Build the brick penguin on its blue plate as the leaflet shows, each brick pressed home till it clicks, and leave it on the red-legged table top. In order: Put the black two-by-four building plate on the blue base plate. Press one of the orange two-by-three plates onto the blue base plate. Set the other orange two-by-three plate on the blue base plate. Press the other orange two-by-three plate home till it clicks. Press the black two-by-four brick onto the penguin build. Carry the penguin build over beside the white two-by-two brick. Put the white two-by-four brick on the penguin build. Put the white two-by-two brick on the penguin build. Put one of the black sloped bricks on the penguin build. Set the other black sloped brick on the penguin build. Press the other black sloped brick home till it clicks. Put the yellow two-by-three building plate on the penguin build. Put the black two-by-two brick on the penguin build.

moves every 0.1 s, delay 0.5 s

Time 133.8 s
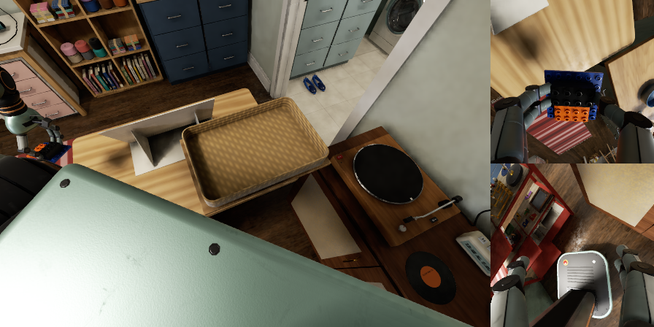C561 R551727250487581557585539464126t500425646i512574647m488574647e541614175 L332648351491597477488476404058t500538645i512463646m488464646e375567299

L530549497509526501500
L535548492508527502500
L539546489506529501500
L544541485503531500500
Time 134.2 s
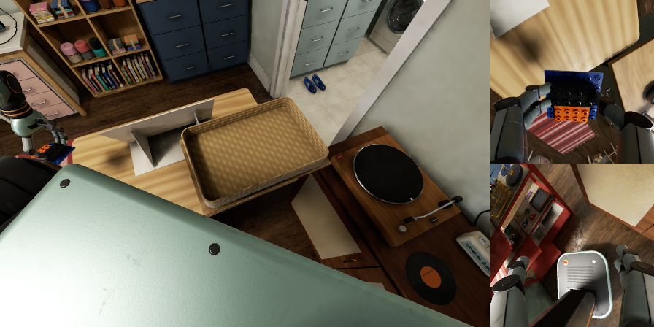C561 R551727249487581557585539464126t500425646i512574647m488574647e541614175 L335655352489598481479479404058t500538645i512463646m488464646e374569296

L548534481501531499500
L553528477499531499500
L555519476499530499500
L557510476498530498500
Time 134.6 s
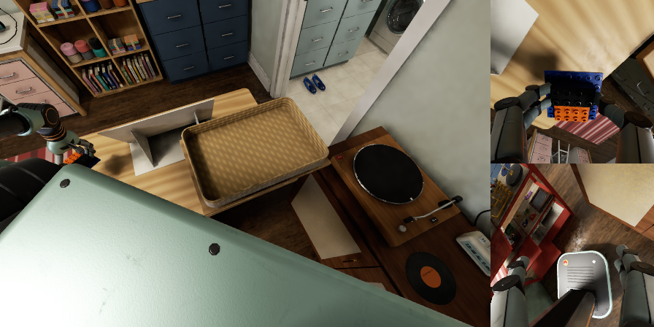C561 R551727249487581557585539464126t500425646i512574647m488574647e541614175 L347676351483598497445488417058t500538645i512463646m488464646e372572289

L557503476497528496500
L559497479496527494500
L556494484495523492500
L548496491494517492500
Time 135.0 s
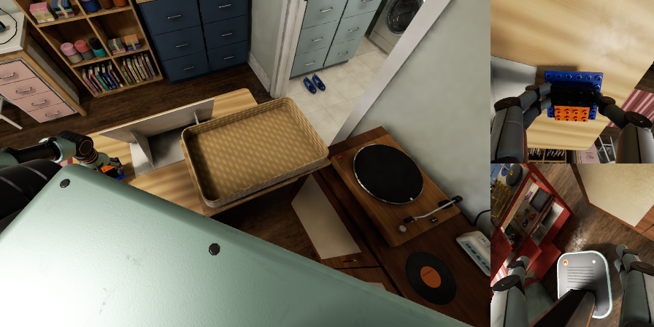C561 R551727249487581557585539464126t500425646i512574647m488574647e541614175 L368690343485599506414490449058t500538645i512463646m488464646e372578281

L535501497495510493500
L520504499497505496500
L508504500
L502503500
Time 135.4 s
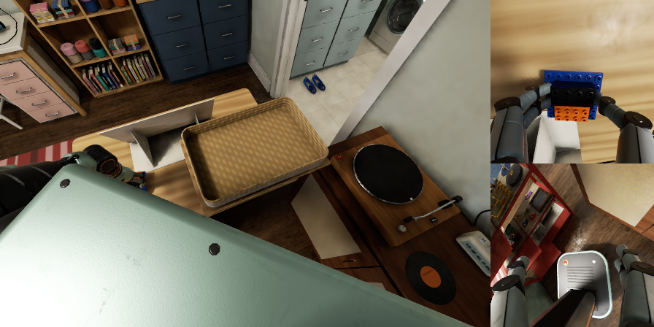C561 R551727250487581557585539464126t500425646i512574647m488574647e541614175 L392691334493600506401494488058t500538645i512463646m488464646e372579277

hold
hold
hold
hold
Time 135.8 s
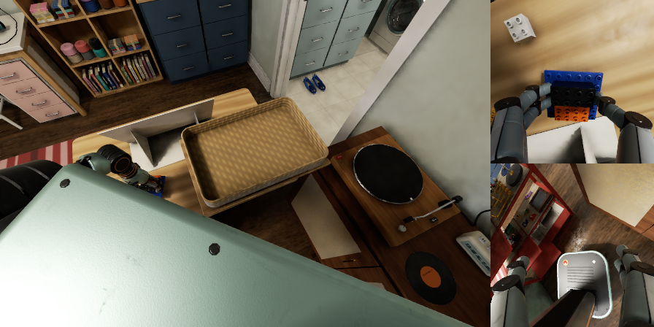C561 R551727250487581557585539464126t500425646i512574647m488574647e541614175 L404692331501600500400501502058t500538645i512463646m488464646e375587274

hold
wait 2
L500502499
L500507499
L500514499
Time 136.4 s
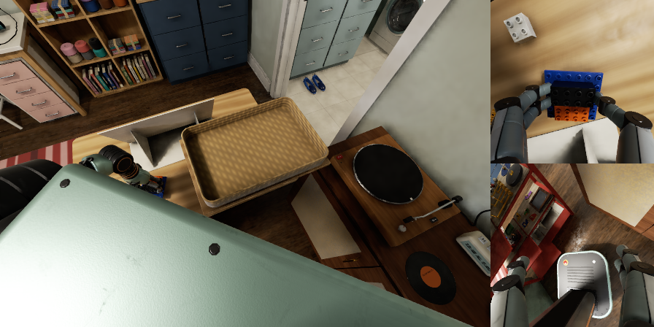C561 R551727250487581557585539464126t500425646i512574647m488574647e541614175 L404693332502600500400502502058t500538645i512463646m488464646e376588273

L500518500
L501515499
L501507500
L501502500
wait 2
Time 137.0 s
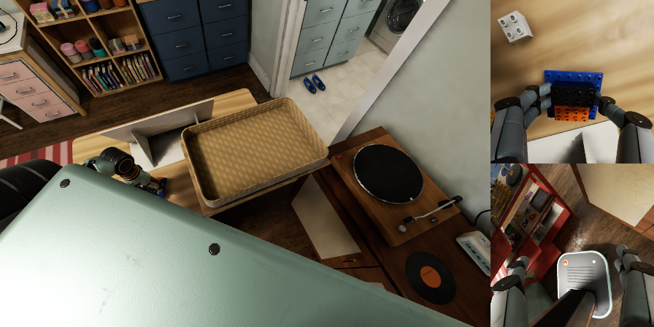C561 R551727250487581557585539464126t500425646i512574647m488574647e541614175 L404697331502600500400502501058t500538645i512463646m488464646e379595270

L500499500t500481496i500515497m500516497
L500497499t500493499i500505499m500505499
Lt500501500i500499500m500499500
L501498500t500502500i500498500m500498500
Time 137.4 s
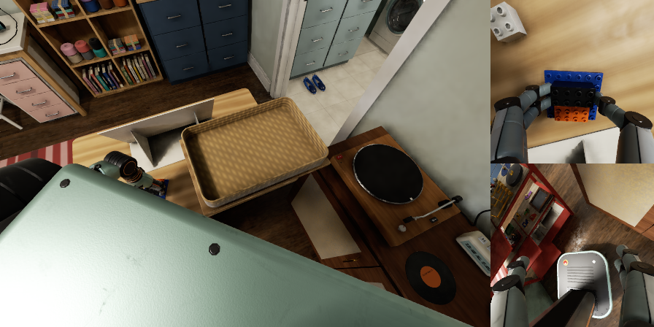C561 R551727250487581557585539464126t500425646i512574647m488574647e541614175 L404700332502600501400502502058t500538645i512464646m488464646e381597270

Lt500503500i500497500m500497500
Lt500503500i500496500m500496500
Lt500504500i500496500m500496500
Lt500502500
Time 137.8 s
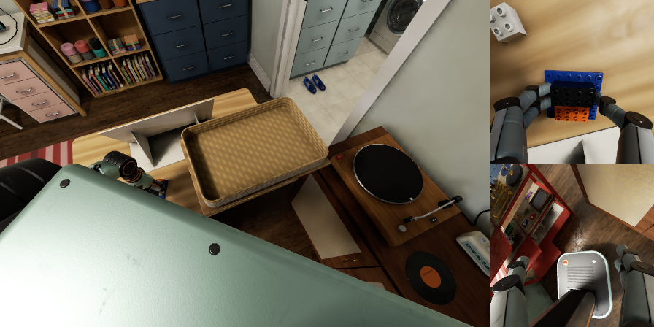C561 R551727250487581557585539464126t500425646i512574647m488574647e541614175 L404700331502600500400502502060t500539645i512462646m488462646e380596270

Lt500503500i500496500m500496500
L500494500
L501488501
L506475506503500497500
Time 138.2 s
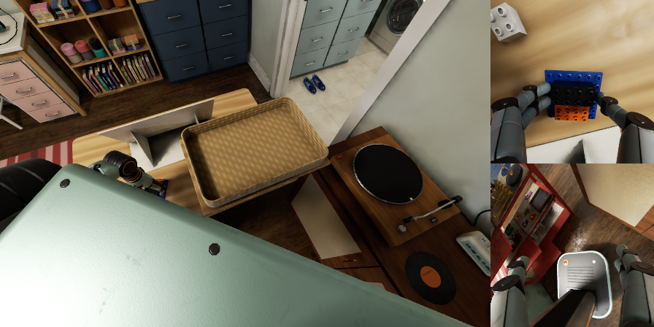C561 R551727250487581557585539464126t500425646i512574647m488574647e541614175 L404700332502600501400502501069t500544645i512458646m488458646e380596270

L514466513506499494500
L527473524510492487500
L538486533513483480500
L543499533510475475500
L544507525504472473500
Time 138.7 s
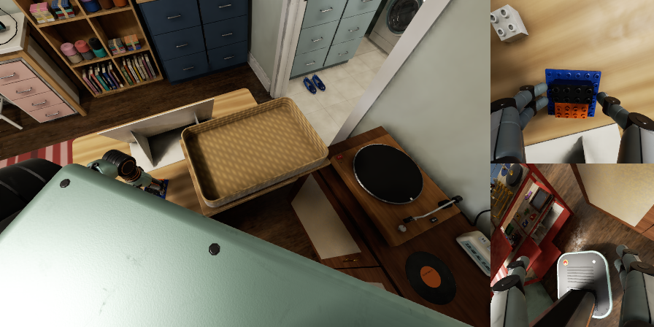C561 R551727250487581557585539464126t500425646i512574647m488574647e541614175 L404697332502600501400502501074t500546645i512455646m488455646e377590272

L548511518498469471500
L550511512494470471500
L553509508490471471500
L554507504488474472500
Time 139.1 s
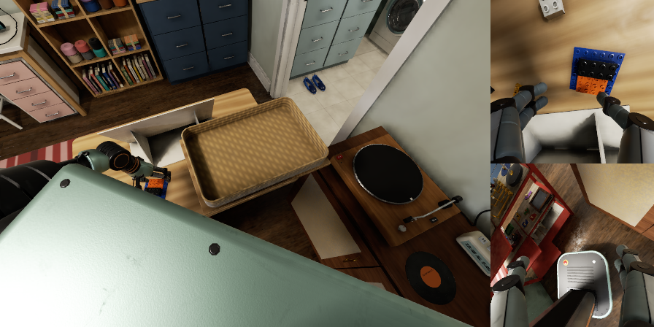C561 R551727249487581557585539464126t500425646i512574647m488574647e541614175 L416687343521596518404524487074t500546645i512455646m488455646e375587275

L557504501485477472500
L559502500484479471500
L560500499483482471500
L562498497483484472500
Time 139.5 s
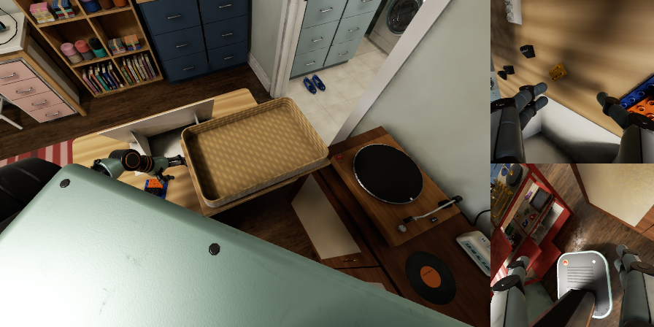C561 R551727250487581557585539464126t500425646i512574647m488574647e541614175 L437692350549583529435556448074t500546645i512455646m488455646e388605269

L562495496484488474500
L559494496486491476500
L551494496490494481500
L539495496494497488500
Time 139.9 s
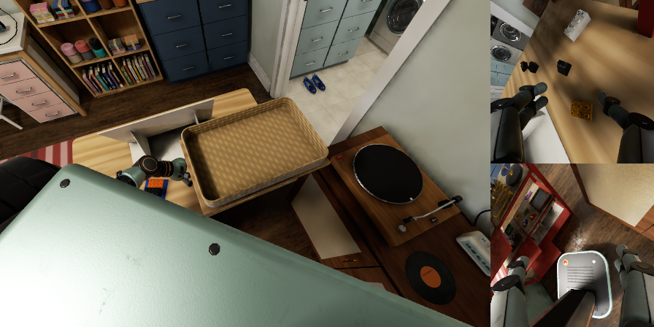C561 R551727250487581557585539464126t500425646i512574647m488574647e541614175 L461693351569565532482558421074t500546645i512455646m488455646e403618266

L525496497497498493500
L511498499
L503499499
hold
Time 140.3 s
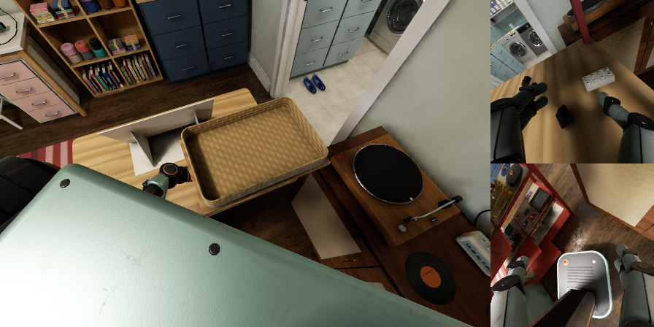C561 R551727250487581557585539464126t500425646i512574647m488574647e540614175 L486691349584544532515539409074t500546645i512455646m488455646e420626265

hold
hold
L500503502
L500507505
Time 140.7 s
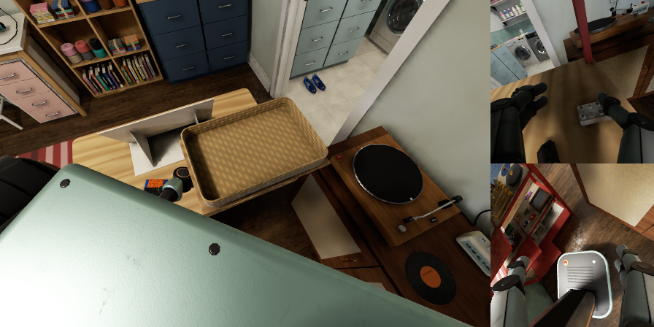C561 R551727250487581557585539464126t500425646i512574647m488574647e540614175 L496690348587538533520534408074t500546645i512455646m488455646e424627264

L499512509499500500500
L498515511
L499512508
L500507503
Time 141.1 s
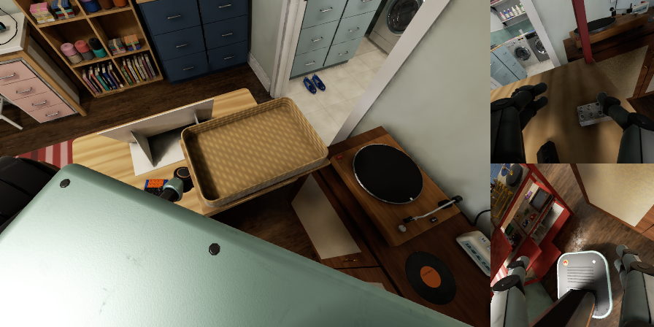C561 R551727250487581557585539464126t500425646i512574647m488574647e540614175 L496690349587538533520534408074t500546645i512455646m488455646e425627264

hold
L500500499
L500500499
L500500499
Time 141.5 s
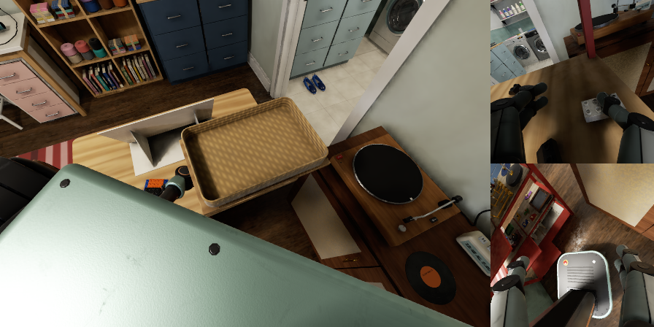C561 R551727249487581557585539464126t500425646i512574647m488574647e540614175 L495696352587538532520533408074t500546645i512455646m488455646e428628270

hold
L500500499
L500501499
hold
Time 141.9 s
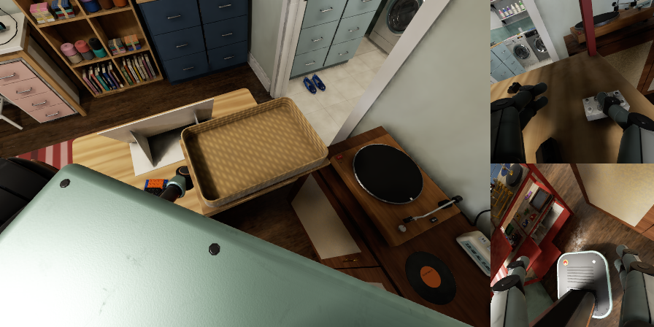C561 R551727250487581557585539464126t500425646i512574647m488574647e540614175 L495697352587538532520533408074t500546645i512455646m488455646e428628271

L500501500
hold
Lt500502500
hold
L499500499t500502501
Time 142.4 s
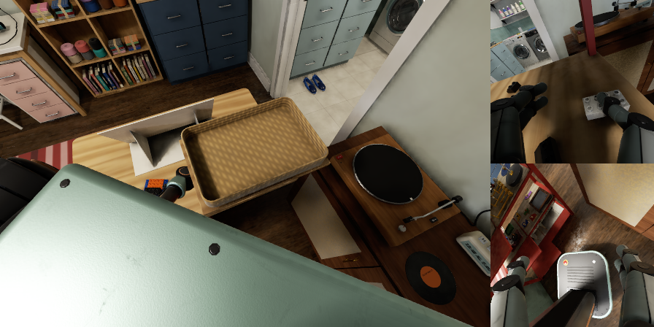C561 R551727250487581557585539464126t500425646i512574647m488574647e540614175 L495697352587538532520533408074t500546645i512455646m488455646e428628271

L496500499500501501500
L489501498499504503500
L481502497499506506500t500502500
L474502496498508508500
L472502495498508508500t500503500
L470502494498509508500
L471502494499509509500t500504500
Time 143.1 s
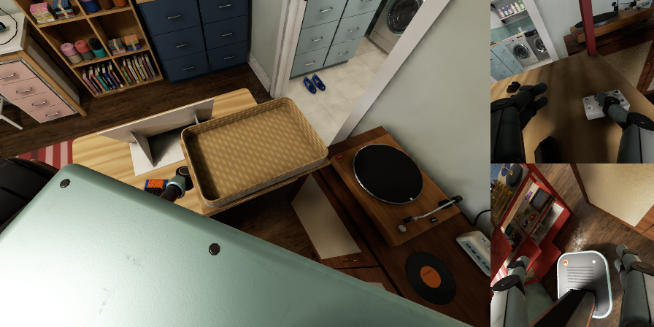C561 R551727250487581557585539464126t500425646i512574647m488574647e540614175 L494697352587539531519532407074t500546646i512455646m488455646e427628272

L471503493499510509500
L472503493500509509500t500505500
L471503493500509509500
L471504492500509509500
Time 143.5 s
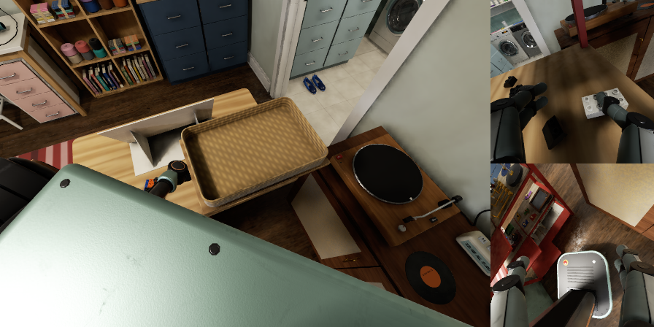C561 R551727250487581557585539464126t500425646i512574647m488574647e540614176 L485697351586547521506531405073t500545646i512455646m488455646e420625274

L470504491500510509500t500506499
L471504490501510510500
L472504490501509510500t500507500
L472504490502509509500t500508500
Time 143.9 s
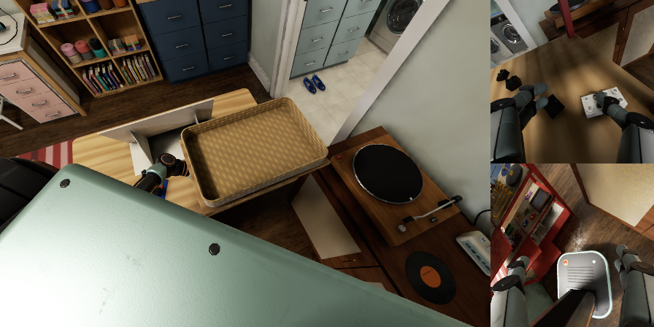C561 R551727250487581557585539464126t500425646i512574647m488574647e540614176 L473697348582557509491528405073t500545646i512455646m488455646e412622276

L471504490502510509500
L471504489502510509500
L472505489502509508500t500508500
L472504489503509508500t500509500
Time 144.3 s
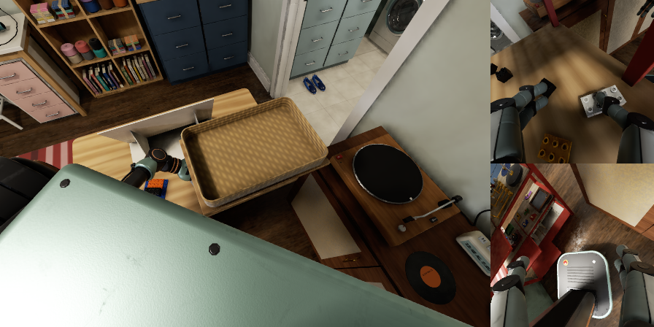C561 R551727250487581557585539464126t500425646i512574647m488574647e540614176 L462697345575566498476526406073t500544645i512455646m488455646e406619278

L473505488503509508500t500509501
L473505488503509508500
L479505490503507506500
L486505493502504504500
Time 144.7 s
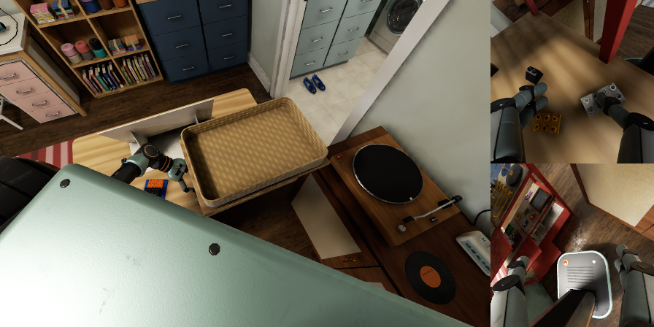C561 R550727250487581557585539464126t500425646i512574647m488574647e540614176 L451697341566574490461523411073t500545645i512455646m488455646e401616278

L492505496502502502500t500509500
hold
hold
L499497499501501500500t500510500i500499500m500499500
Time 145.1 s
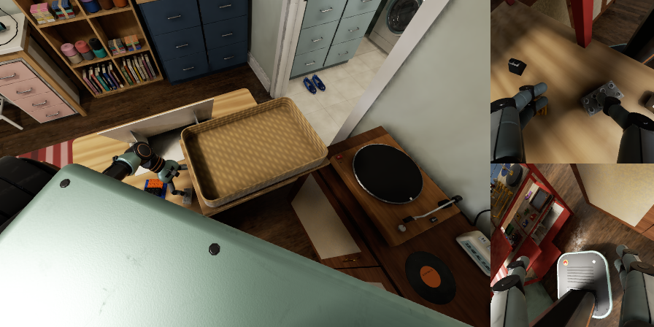C561 R550727250487581557585539464126t500425646i512574647m488574647e540614176 L441697337557581485449520416075t500546645i512455646m488455646e396612277

L500491498499499502500
L499488494498491510500t500502500
L496490489497483519500t500495500
L496494486497477525500t500493500
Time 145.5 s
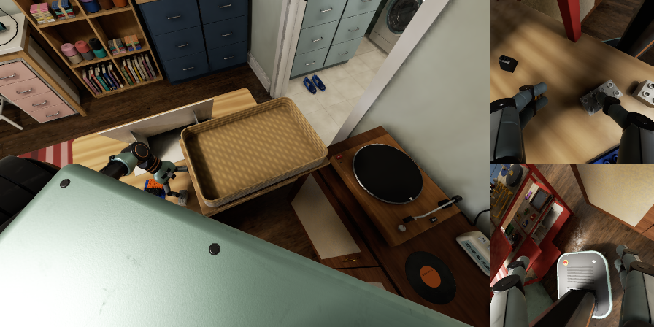C561 R550727250487581557585539464126t500425646i512574647m488574647e540614176 L439697336555582484447519417074t500546646i512455646m488455646e395611277

L498496486498473527500
L498498486501471527500t500497500
L497499486503472526500
L497499489503479519500
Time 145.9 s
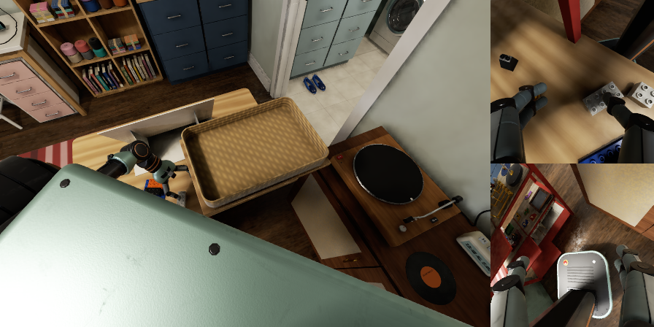C561 R551727249487581557585539464126t500425646i512574647m488574647e541614175 L439694333547587486452511413083t500554646i512454646m488454646e391608272

L498499492503489511500
L499500496502496505500
hold
hold
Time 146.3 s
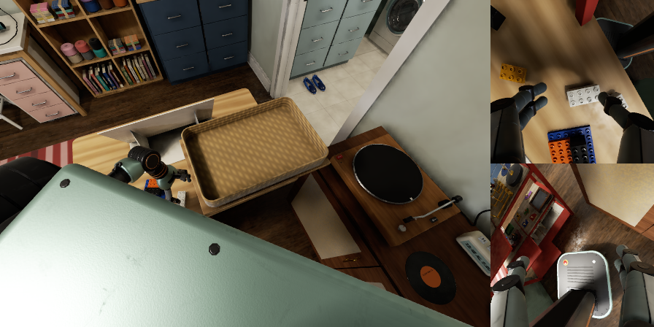C561 R551727250487581557585539464126t500425646i512574647m488574647e541614175 L436694328515599497487499401077t500548646i512454646m488454646e393610263

L500500500
hold
hold
L500502499
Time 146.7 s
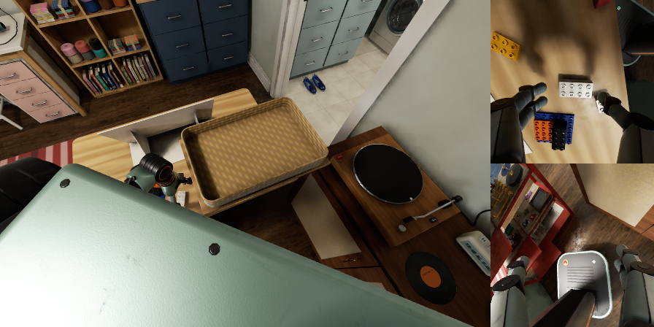C561 R551727250487581557585539464126t500425646i512574647m488574647e540614175 L435694326500600502503502400076t500548646i512454646m488454646e397613259

L499505498
L498511496
L496516494
L497518495499499500500
L499515498
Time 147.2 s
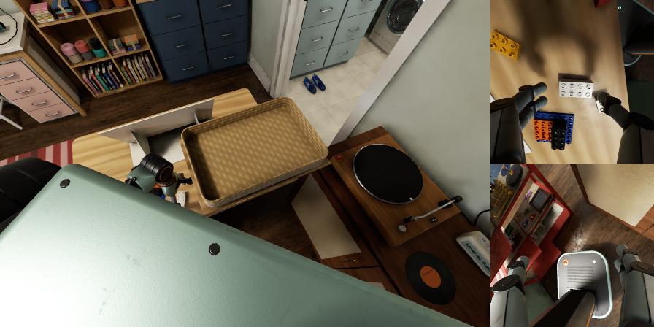C561 R551727250487581557585539464126t500425646i512574647m488574647e541614175 L435694326500600502502502400076t500548646i512454646m488454646e397613258

L500509500
L501504500
hold
hold
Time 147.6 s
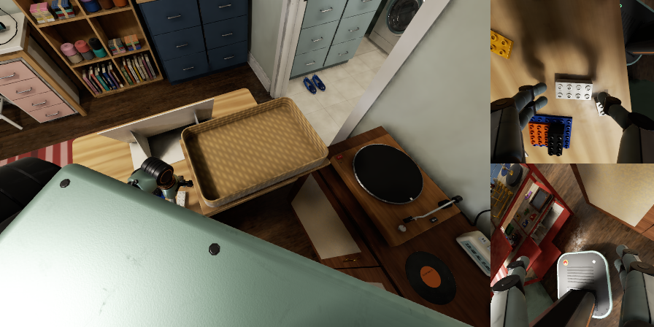C561 R551727250487581557585539464126t500425646i512574647m488574647e541614175 L433699324500600502503502400076t500548646i512454646m488454646e399615257

hold
L500499501t500493500i500509500m500509500
Lt500489500i500512500m500512500
L500500500501500501500t500490500i500512500m500512500
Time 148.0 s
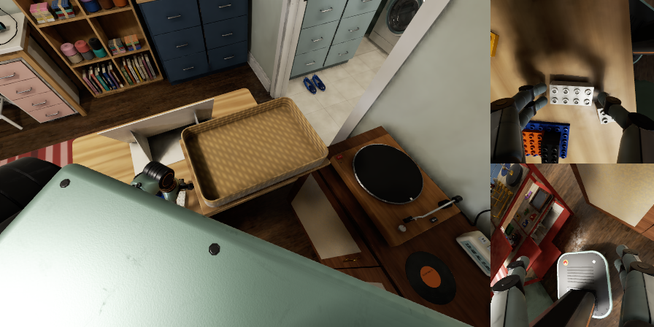C561 R551727250487581557585539464126t500425646i512574647m488574647e541614175 L433703324500600501503501400076t500548646i512454646m488454646e401616256

Li500505500m500505500
L501499499500500500500t500495499
Lt500486497i500510498m500510498
L500500501t500477495i500517497m500517497
L500500501t500475494i500519496m500519496
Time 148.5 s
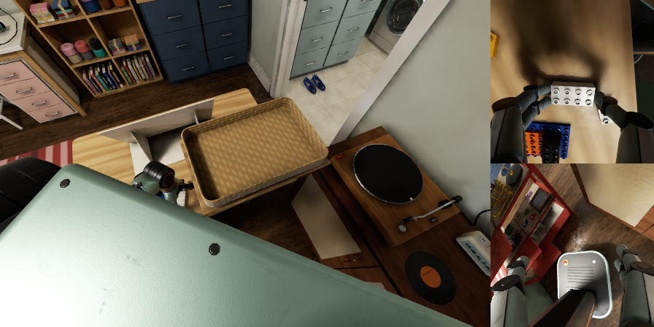C561 R551727250487581557585539464126t500425646i512574647m488574647e541614175 L433703324500600502503502400061t500540646i512463647m488463646e401616256

Lt500474494i500521496m500521496
hold
hold
L500495500
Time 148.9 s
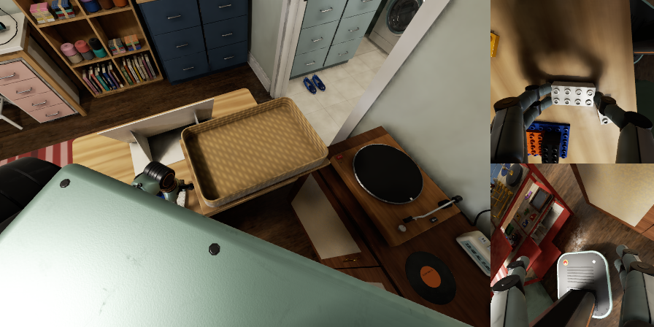C561 R551727250487581557585539464126t500425646i512574647m488574647e541614175 L433703324500600502503502400058t500539645i512463646m488463646e401616257

L500489500501503501500
L497481501506515503500
L494476503512529505500
L491477504515538509500
L488481505514543512500
L485485506508544514500
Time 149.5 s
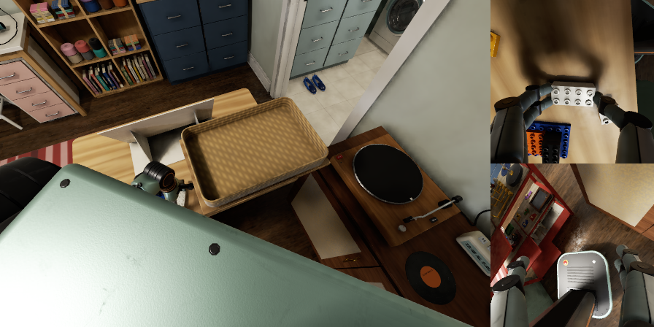C561 R551727250487581557585539464126t500425646i512574647m488574647e541614175 L433702324500600502503502400058t500538645i512464646m488464646e400615257

L481487510502544515500
L475489514497545515500
L471494516493543513500
L467500518488539508500
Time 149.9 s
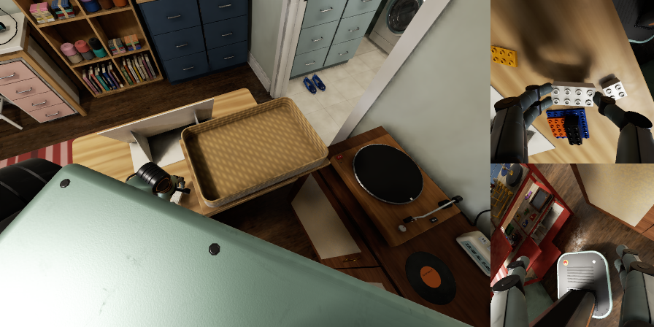C561 R551727250487581557585539464126t500425646i512574647m488574647e541614175 L430693326495598520460516410058t500538645i512464646m488464646e392607251

L466504519483532502500
L469506519482524497500
L473508517484517494500
L483507511489509494500
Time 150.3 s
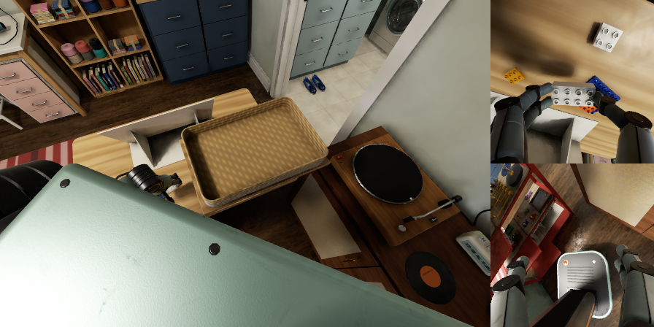C561 R551727250487581557585539464126t500425646i512574647m488574647e541614176 L421688331491596526411504454058t500538645i512464646m488464646e381597260

L492504505
L498501501499501499500
hold
hold
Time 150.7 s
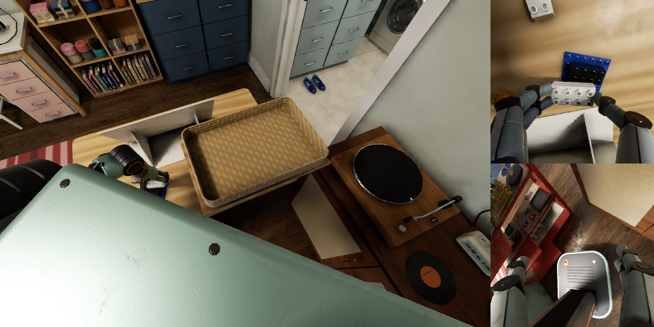C561 R551727250487581557585539464126t500425646i512574647m488574647e541614175 L408690338497600507400497495058t500538645i512464646m488464646e378591274

hold
L501500500
L501502500
L501505499499500501500
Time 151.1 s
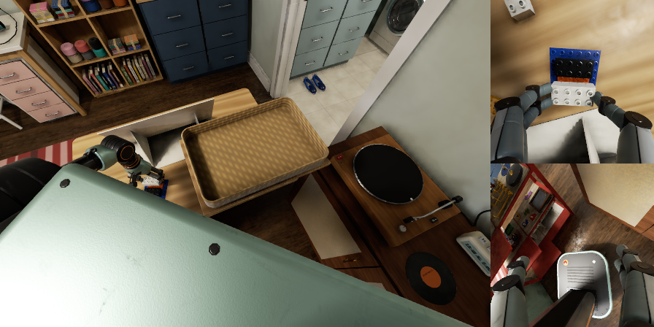C561 R551727250487581557585539464126t500425646i512574647m488574647e541614175 L404692340502600500400502500058t500538645i512464646m488464646e379593276

L501506499
L501507499
L501506499
L501506498
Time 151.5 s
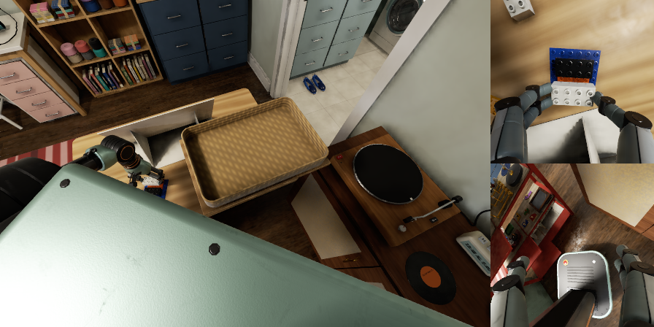C561 R551727250487581557585539464126t500425646i512574647m488574647e541614175 L404692340502600500400502500058t500538645i512464646m488464646e379594276

L500505498
L500504498
L501503498
L501503499
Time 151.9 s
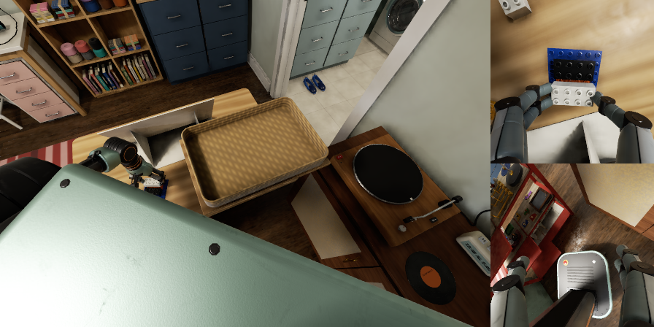C561 R551727250487581557585539464126t500425646i512574647m488574647e541614175 L404696340501600499400501500058t500538645i512464646m488464646e382598275

L501503500
L500502500
hold
hold
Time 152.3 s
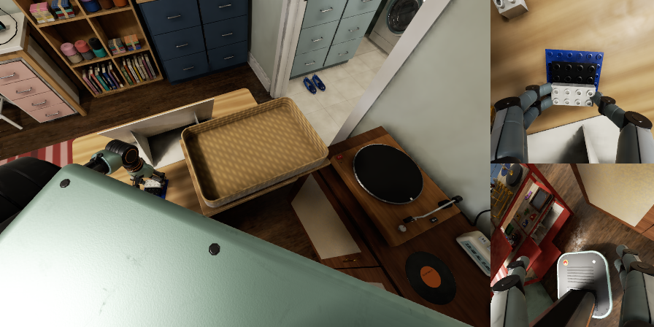C561 R551727250487581557585539464126t500425646i512574647m488574647e541614175 L404698339501600499400501501058t500538645i512464646m488464646e383599274

L501502500
L501505500
L501508500
L500511499
L500513499
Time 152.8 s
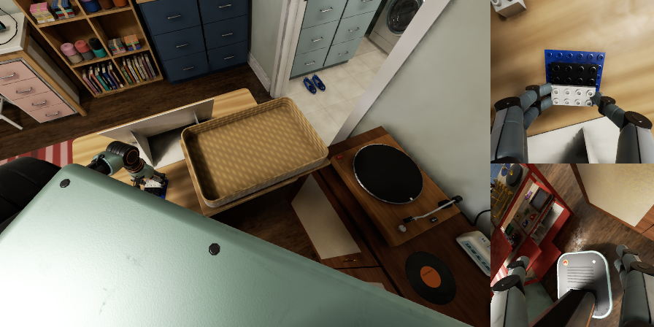C561 R551727250487581557585539464126t500425646i512574647m488574647e541614175 L404699340501600499400501500058t500538645i512464646m488464646e384600274

L500512500
hold
hold
hold
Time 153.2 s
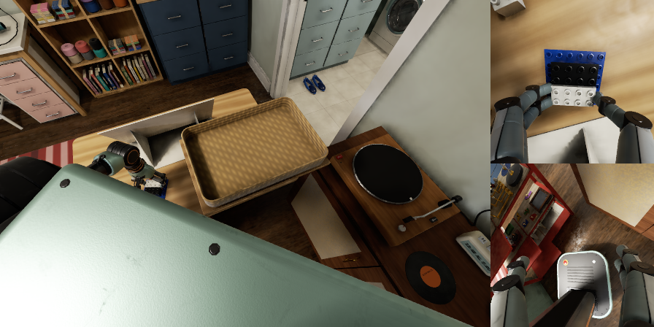C561 R551727250487581557585539464126t500425646i512574647m488574647e540614176 L404700341501600500400501501058t500539645i512464646m488464646e385602275

L500504500t500487498i500510499m500510499
L500498500500500500500t500501500i500501500m500501500
L500498500t500501500i500499500m500499500
Lt500502500i500498500m500498500
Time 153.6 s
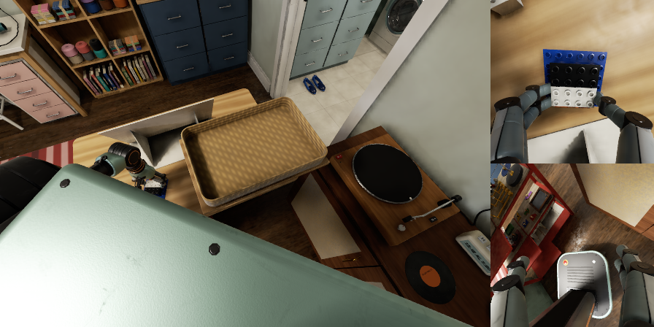C561 R550728250487581557585539464126t500425646i512574647m488574647e540615177 L403701341500600500400500501058t500539645i512464646m488465646e385603275

Lt500503500i500496500m500496500
Lt500504500i500494500m500494500
hold
Lt500501500
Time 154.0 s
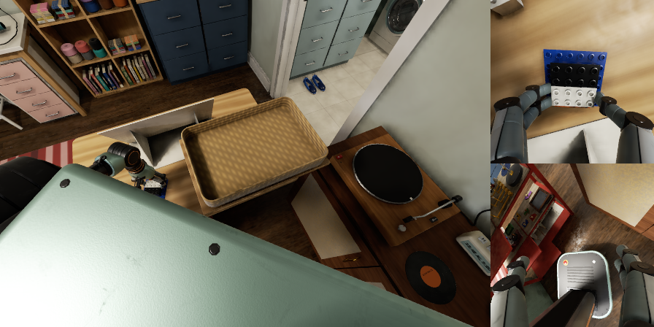C561 R551727249487581557585539464126t500425646i512574647m488574647e541614175 L404700340500600500400500501061t500541645i512463646m488463646e385602273

L501498500
L500495500t500499500
L500490499501500501500
L503484493506499504500
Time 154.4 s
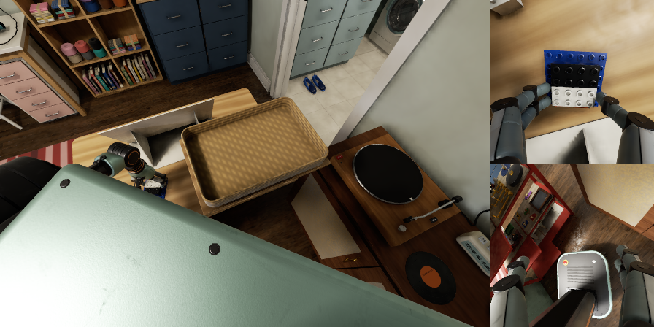C561 R551727250487581557585539464126t500425646i512574647m488574647e541614175 L404700340501600500400501501070t500545645i512458646m488458646e385602274

L507480487511498507500
L512483480516496509500
L515488477519494509500
L521492468517489506500
